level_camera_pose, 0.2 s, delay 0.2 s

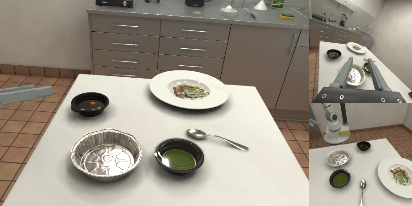R -210 286 490, 62 21 76, 78 -30 -55, 47. Camera 555, 3 52 85, 100 -7 0
R448571372562521576578470445047

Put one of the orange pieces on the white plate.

R452577382540535585591475467038
